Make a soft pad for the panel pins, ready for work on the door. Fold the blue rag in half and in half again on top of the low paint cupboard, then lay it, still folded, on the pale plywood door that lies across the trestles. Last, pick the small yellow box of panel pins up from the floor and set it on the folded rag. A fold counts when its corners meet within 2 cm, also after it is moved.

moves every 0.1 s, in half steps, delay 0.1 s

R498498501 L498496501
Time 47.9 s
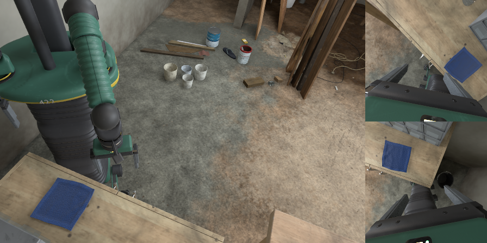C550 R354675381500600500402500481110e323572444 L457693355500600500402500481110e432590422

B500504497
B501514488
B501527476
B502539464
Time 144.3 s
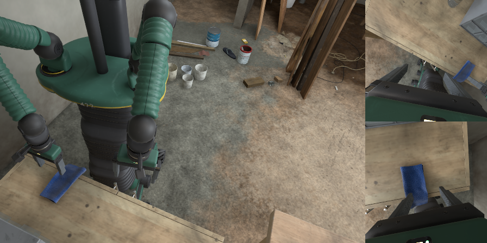C550 R387724370489599498405490529083e361597412 L472690346487599501401486510110e488583413

R509500511493468517500
R509500511495468515500
R509500511495466515500
R509500511495466515500
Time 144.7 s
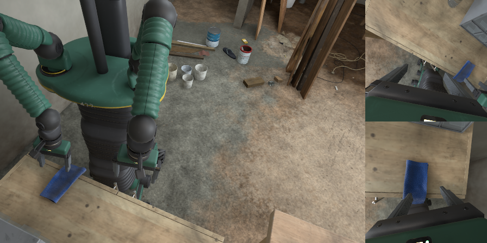C550 R389724372479597490402480506084e368596412 L472690346486599501401486510110e488583413

R509500511493468517500
R509500511493468517500
R511500509495466515500
R511500509495466515500e524504497
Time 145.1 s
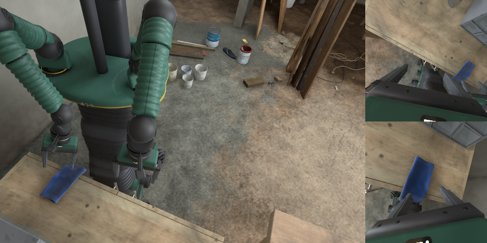C550 R391725373472594480407468483084e376595412 L472690346486599501401486510110e488583413

R512500511495468515500
R512500511495468515500
R512500511495468515500
R511500509493468517500
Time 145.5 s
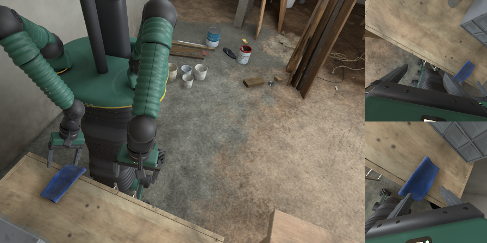C550 R394725375468589469418457462084e382596412 L472690345486599501401486510110e488583413

R511500509493466517500
R512498511495466515500
R514498509495468515500
R511500509495468515500
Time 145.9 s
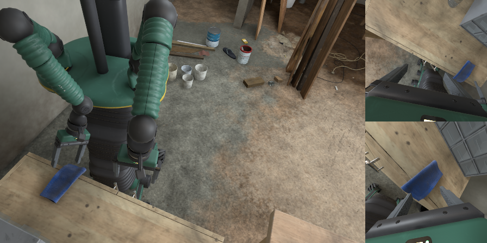C550 R397726377467584457435446446084e388597412 L472690345486599501401486510110e488583413

R512500511495468515500
R514502509495468515500e515520487
R512512508493472514500e509536474
R509524508492478512500e516548467
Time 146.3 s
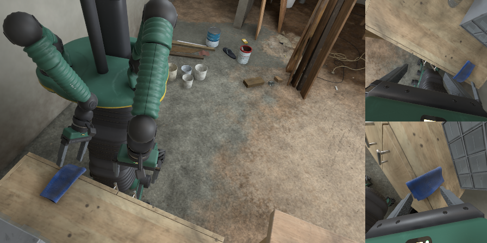C550 R400726378468579448453439436084e393600411 L472690346486599501401486510110e488583413

R504536507492486509500e520562462
R500544503491494505500e513572457
R495542494
R490532485e508534485
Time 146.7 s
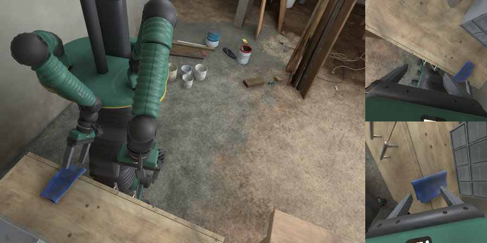C550 R401734379470573439468432434084e396612403 L472690346486599501401486510110e488583413

R487522479e505518493
R486518478
R487516479500500500500
R487512482
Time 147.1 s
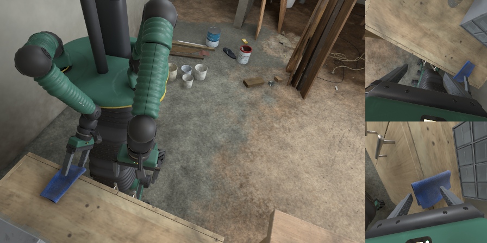C550 R399740375470572438468431435084e397618400 L472690346486599501401486510110e488583413

R492506491
hold
hold
hold
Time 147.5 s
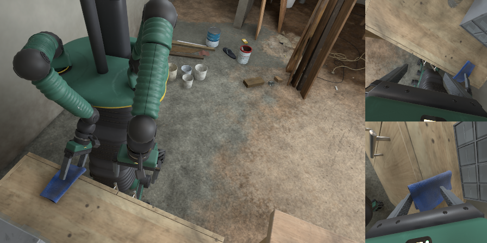C550 R398742372470572438468431435084e396620399 L472690345486599501401486510110e488583413

R499490498
R497482497
R497478500
R498478504500500500497
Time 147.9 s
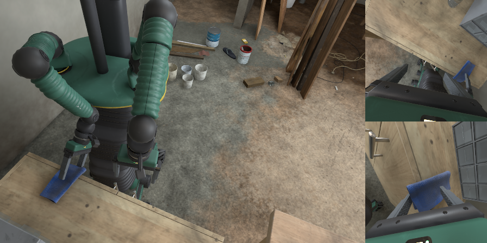C550 R398741371470572438468431435084e395618400 L472690345486599501401486510110e488583413

R502478506
R501482507500500500491
R501484507
R501486507498500501486
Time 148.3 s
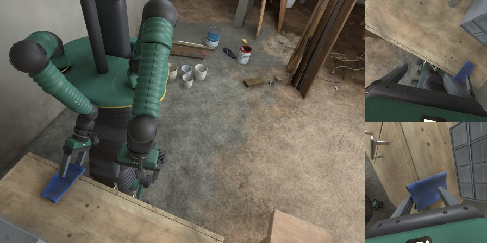C550 R398737372470572438468431435074e395614401 L472690346486599501401486510110e488583413

R501488507
R501490507499500498485
R502494509
R502498509500500500485
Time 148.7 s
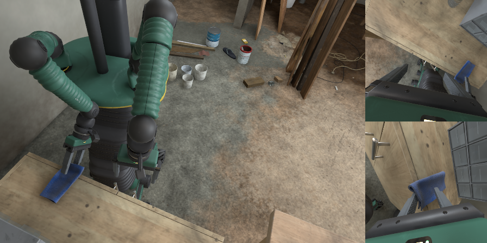C550 R398735373470572438468431435044e395612402 L472690346486599501401486510110e488583413

R504504510
R504506510500502500489
R504506510
R501506510500500500493
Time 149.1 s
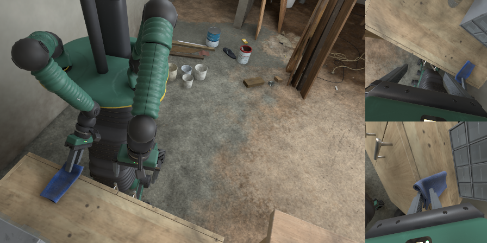C550 R399736375469572438468431435019e396614402 L472690346486599501401486510110e488583413

R501504510
R501502507500500500494
R501500504500500500494
R501500504
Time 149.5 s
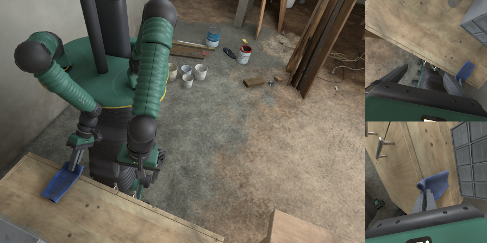C550 R400737376469572438468431435006e397615402 L472690346486599501401486510110e488583413

hold
hold
R497498503500500500490
hold
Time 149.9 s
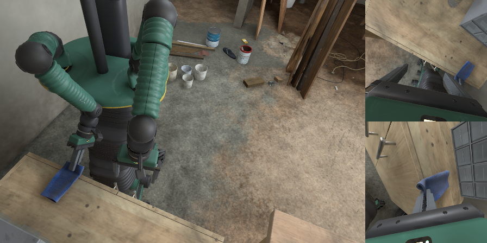C550 R400737377469572438468431435006e398616402 L472690346486599501401486510110e488583413

hold
R498496501
hold
hold
R498492501506500495500
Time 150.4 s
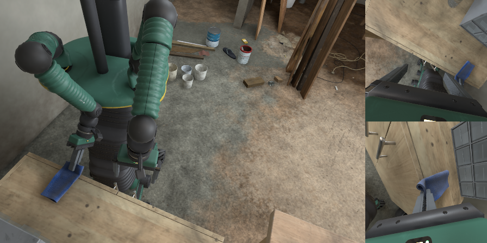C550 R400737376469572438468431435005e398615402 L472690346486599501401486510110e488583413

R497488500516500491500
R495482497526500488500
R495478497532500485500
R496474498534500484500
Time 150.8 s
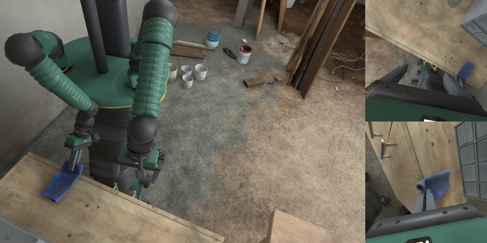C550 R400736376473580446465440429005e391608404 L472690345486599501401486510110e488583413

R495474497534500484500
R493474492534500481500
R494474487534500481500
R491474481534500481500
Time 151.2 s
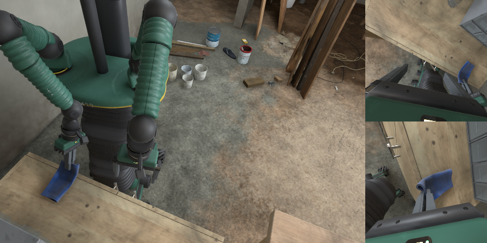C550 R399731375483593467459463417005e378597411 L472690346486599501401486510110e488583413

R489476478535498483500
R487478476535498483500
R486480478535498483500
R485482473534498481500
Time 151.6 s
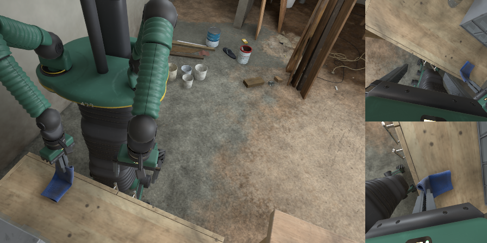C550 R397726370493599488456486411005e362598410 L472690346486599501401486510110e488583413

R482486468532498482500
R481494463529498485500
R480502462525498489500
R480514462515498493500
